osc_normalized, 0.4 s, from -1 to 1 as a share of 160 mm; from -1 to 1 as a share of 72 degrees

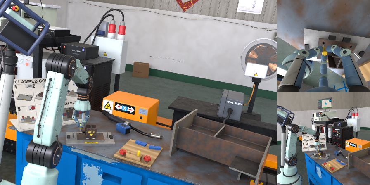R 366 71 980, 0 0 -100, 25 -97 0, 11, tips 0 -10 147, 13 8 146, -13 8 147. Base. Camera -982 -718 1624, 91 32 -26, 36 -92 13

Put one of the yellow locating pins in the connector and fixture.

[-0.001, 0.024, -0.121, 0.009, -0.007, 0.000, 1.00, 0.000, 0.061, -0.038, -0.075, -0.043, -0.056, 0.080, -0.044, -0.062, 0.000, 0.000, 0.000]
